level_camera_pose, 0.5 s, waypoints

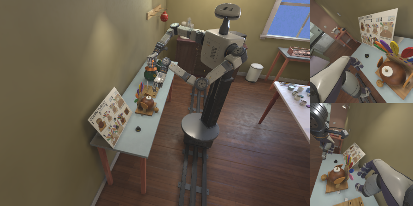R -1 701 1413, -3 88 -47, -72 -34 -61, 22, tips 15 28 124, 24 65 125, 6 66 125, -10 40 66, -21 39 59. L 47 764 1146, 0 100 0, 53 0 85, 63, tips 15 -8 124, 24 -85 125, 6 -86 125, -10 -40 66, -21 -40 59. Base. Camera 1708, 2 63 78, 100 -4 0
R500675603497588453428466439022t500500500i500500500m500500500r500500500l500500500 L512691537500600500553500585063t500500500i500500500m500500500r500500500l500500500 B500500500

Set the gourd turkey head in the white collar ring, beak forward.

R500675603497589454428466439023 L512738533500600500550500587063i500499500m500499500
